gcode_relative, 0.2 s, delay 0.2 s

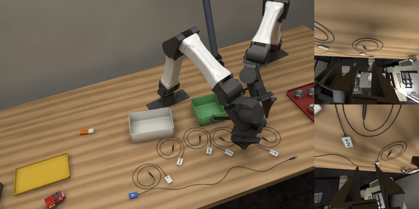R 463 -185 886, 38 34 -86, -55 83 9, 44. L 402 -60 894, 71 -9 -69, 23 97 12, 34. Camera 910 -663 1738, -66 24 -71, 44 89 -11

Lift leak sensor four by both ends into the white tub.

T1 G91 G1 X20.5 Y12.0 Z-3.9 A2.0 B-1.9 C2.6 S44.0
T2 G91 G1 X12.3 Y-6.9 Z-9.7 A-2.3 B2.0 C7.6 S34.3
